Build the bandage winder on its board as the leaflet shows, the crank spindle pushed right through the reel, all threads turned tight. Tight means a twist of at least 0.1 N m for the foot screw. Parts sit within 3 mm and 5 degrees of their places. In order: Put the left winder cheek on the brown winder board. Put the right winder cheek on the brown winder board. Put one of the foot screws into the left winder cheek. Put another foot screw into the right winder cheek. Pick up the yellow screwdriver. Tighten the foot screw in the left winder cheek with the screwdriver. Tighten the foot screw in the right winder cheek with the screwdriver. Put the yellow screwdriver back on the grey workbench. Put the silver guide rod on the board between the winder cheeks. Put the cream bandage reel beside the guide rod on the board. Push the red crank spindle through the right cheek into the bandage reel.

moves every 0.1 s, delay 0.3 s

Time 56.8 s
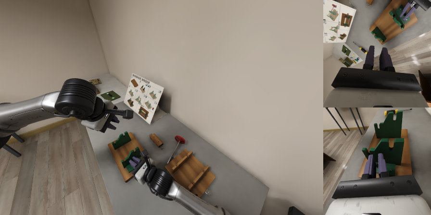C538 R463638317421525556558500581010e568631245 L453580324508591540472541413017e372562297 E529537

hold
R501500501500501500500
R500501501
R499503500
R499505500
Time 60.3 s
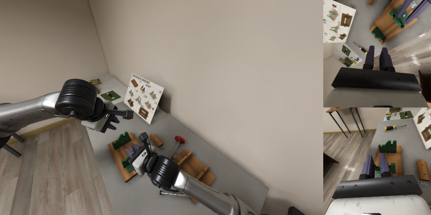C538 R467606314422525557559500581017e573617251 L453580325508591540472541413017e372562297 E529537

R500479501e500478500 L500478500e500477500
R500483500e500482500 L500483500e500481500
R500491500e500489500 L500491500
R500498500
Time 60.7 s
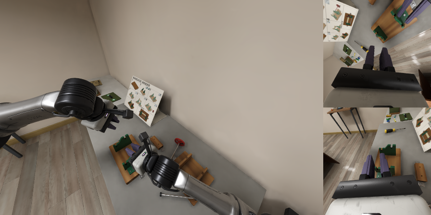C537 R466600317422525557559500581017e572610254 L452573328508591540471541413017e370556300 E529537

hold
hold
hold
hold
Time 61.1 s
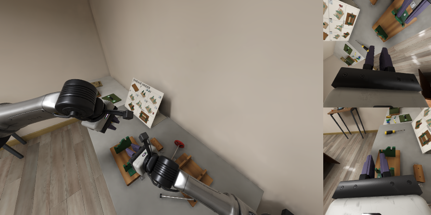C537 R463603315422525557559500581017e569613252 L449577325508591540472541413017e368559297 E529537

B505498498
B515494493
B529488487
B541483482
B551480478
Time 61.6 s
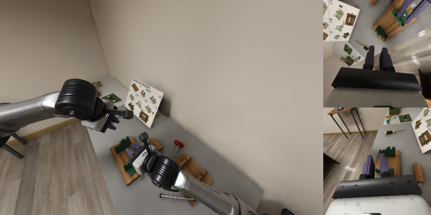C537 R465603316422525557559500581017e571613253 L451577326508591540472541413017e370558299 E529537

B557479475
B560479474
B559481475
B555483477
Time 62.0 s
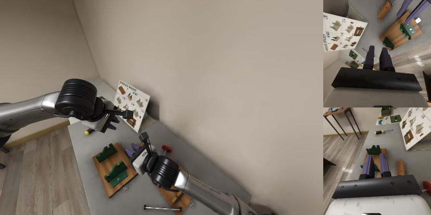C537 R474605315423525558560500580017e576615250 L459579326509591540471541414017e374561296 E529537

B548486480
B537489484
B525493489
hold
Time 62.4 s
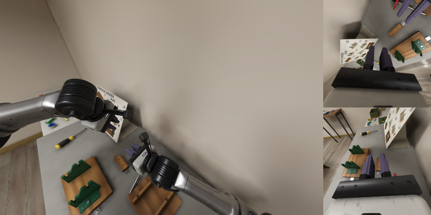C537 R468604317422525557559500581017e574614254 L454577327508591541472541413017e372559299 E529537

hold
hold
hold
hold
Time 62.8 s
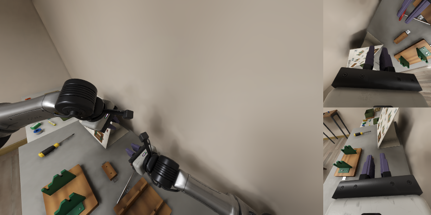C537 R466605315422525557559500581017e571616252 L452579325508591541472541413017e370561297 E529537

hold
hold
hold
hold
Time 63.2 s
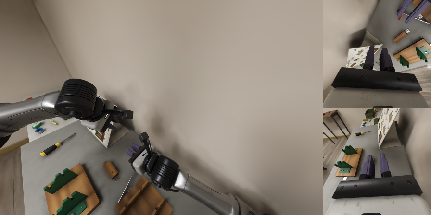C537 R467605313422525557559500581017e573616251 L453579323508591541472541413017e371561295 E529537

L496502501499496499519
L490505503499491498500
L484508504498484496500
L479511505497479494500
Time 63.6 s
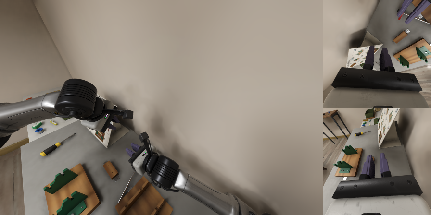C537 R467605313422525557559500581017e573616251 L452579324508591540474541412017e371561295 E529537

L474514507495473493500
L469517508495469492500
L466518509495466492500
L464519509495464491500
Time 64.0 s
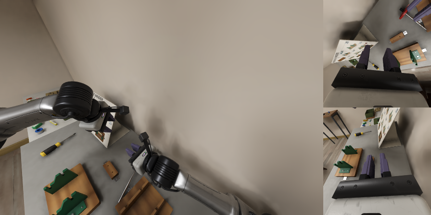C537 R467605313422525557559500581017e573616251 L444584326503593538504537407036e366566291 E529537

L464519509495463491500
L464519509495463492500
L464519509496463493500
L464519509497463494500
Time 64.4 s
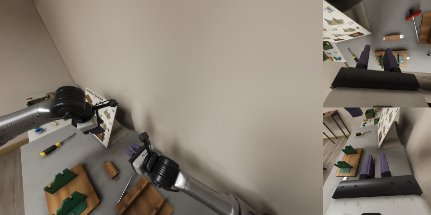C537 R467605313422525557559500581017e573616251 L429592329498595531553527420036e359572283 E529537

L464519509498462495500
L465518510498462495500
L465518509498463496500
Re500500500 L464518509499463497500e494509489
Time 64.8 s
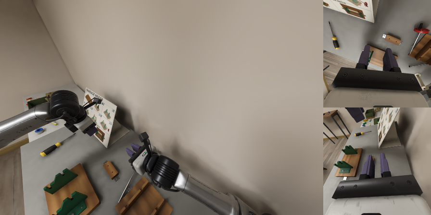C537 R467605313422525557559500581017e573616251 L414600333492597523590517459036e354577276 E529537

L464519509499462498500
L465519509500462498500
L465519509500462499500
L464518509501462499500
